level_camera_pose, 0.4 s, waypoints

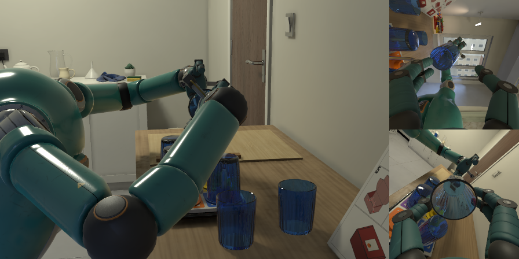R 23 186 1019, -12 17 98, 69 -69 21, 68, tips 0 -44 146, 12 42 146, -12 42 147. L 15 168 1164, 13 0 -99, 0 -100 -1, 80, tips 0 49 145, 12 -48 147, -12 -48 147. Base. Camera 436, 0 22 97, 100 1 0
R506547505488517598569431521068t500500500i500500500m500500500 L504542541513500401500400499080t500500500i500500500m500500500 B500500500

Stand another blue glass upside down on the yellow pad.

R508544510489500599570429508055t500526495i500480497m500479497 L504542541513501401500400499081
